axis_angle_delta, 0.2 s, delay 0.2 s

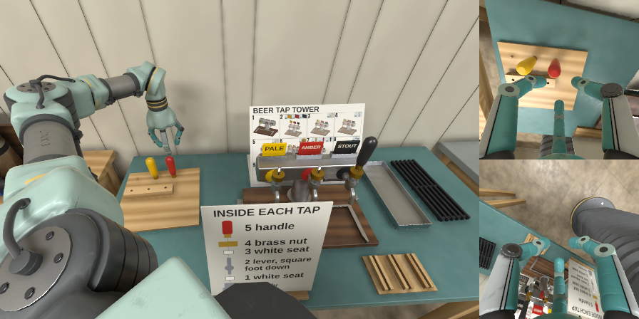R 396 -258 370, 0 0 -100, -79 62 0, 35, tips 0 -25 147, 22 13 147, -22 13 146. L 351 679 171, 0 -1 -100, 100 -3 0, 46, tips 0 31 146, 27 -16 146, -27 -15 146. Base. Head 45 42. Camera 83 61 670, 52 52 -67, 71 -71 0

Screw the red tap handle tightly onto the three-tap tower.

right position: 0.1 0.0 0.0; thumb: 0.0 0.0 0.0; index: 0.0 0.0 0.0; middle: 0.0 0.0 0.0
left position: -0.7 1.3 -3.1; rotation: 0.19 -0.19 0.96 1.6; thumb: 0.0 0.0 0.0; index: 0.0 0.0 0.0; middle: 0.0 0.0 0.0
base: 0.0 0.0 0.0
